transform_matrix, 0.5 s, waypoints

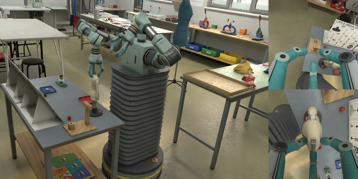R 421 19 285, 0 -3 -100, 69 -72 3, 34, tips 0 -25 146, 23 14 146, -20 12 146. L 430 271 499, 64 -6 -77, 52 -70 49, 32, tips 0 24 146, 21 -12 146, -21 -12 146. Base. Camera 1238 1471 882, -58 -72 -38, -80 60 8
right matrix: 0.724 0.690 0.004 0.421 0.690 -0.723 -0.031 0.019 -0.018 0.026 -1.000 0.285; gripper: 0.034; thumb: 0.000 -0.025 0.146; index: 0.023 0.014 0.146; middle: -0.020 0.012 0.146
left matrix: 0.563 0.522 0.641 0.430 0.714 -0.697 -0.059 0.271 0.416 0.491 -0.765 0.499; gripper: 0.032; thumb: 0.000 0.024 0.146; index: 0.021 -0.012 0.146; middle: -0.021 -0.012 0.146
base: 0.000 0.000 0.000

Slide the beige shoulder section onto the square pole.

right matrix: 0.749 0.662 0.002 0.420 0.662 -0.749 -0.033 0.019 -0.020 0.025 -0.999 0.284; gripper: 0.019; thumb: 0.000 -0.020 0.144; index: 0.015 0.006 0.143; middle: -0.016 0.010 0.145
left matrix: 0.562 0.522 0.641 0.430 0.714 -0.698 -0.059 0.271 0.417 0.491 -0.765 0.499; thumb: 0.000 0.025 0.146; index: 0.021 -0.011 0.147; middle: -0.020 -0.011 0.147
